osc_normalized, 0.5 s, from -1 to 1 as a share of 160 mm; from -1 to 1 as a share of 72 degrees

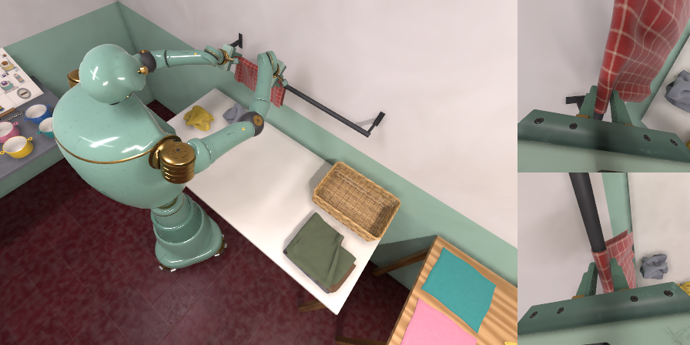R 704 -140 466, 58 0 -82, -82 0 -58, 24. L 701 126 463, 87 1 -49, -49 0 -87, 24. Base. Camera -162 -668 1288, 43 29 -86, 64 -77 6

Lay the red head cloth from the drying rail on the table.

[-0.022, 0.001, 0.032, 0.000, 0.000, 0.000, 0.61, -0.031, -0.002, 0.019, -0.001, -0.002, 0.000, 0.61, 0.000, 0.000, 0.000]
